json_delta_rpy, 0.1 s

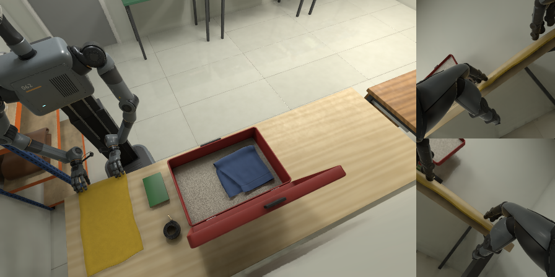R 286 -198 -13, 70 -12 -70, 69 -12 71, 84, tips 17 0 125, 28 98 126, 6 103 125, -17 100 121. L 313 -2 -17, 70 -10 -71, -70 12 -70, 90, tips 17 6 124, 28 -96 126, 6 -104 125, -17 -101 121. Base. Camera 1069 229 1172, -46 26 -85, 54 84 -4

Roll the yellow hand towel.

{"right": {"position": {"x": 2.1, "y": -0.6, "z": 1.1}, "rotation": {"roll": 0.0, "pitch": -0.7, "yaw": -0.1}, "grip": 0.89, "thumb": {"thumb_x": 0.0, "thumb_y": 1.1, "thumb_z": -0.5}, "index": {"index_x": -0.3, "index_y": -1.0, "index_z": -0.1}, "middle": {"middle_x": 0.0, "middle_y": -2.0, "middle_z": -0.5}, "ring": {"ring_x": 0.1, "ring_y": -2.4, "ring_z": 0.0}}, "left": {"position": {"x": 2.3, "y": -0.1, "z": 1.2}, "rotation": {"roll": 0.0, "pitch": -0.7, "yaw": 0.0}, "grip": 0.89, "thumb": {"thumb_x": 0.0, "thumb_y": -1.8, "thumb_z": 0.0}, "middle": {"middle_x": 0.0, "middle_y": 0.9, "middle_z": 0.0}, "ring": {"ring_x": 0.1, "ring_y": 2.5, "ring_z": 0.0}}}
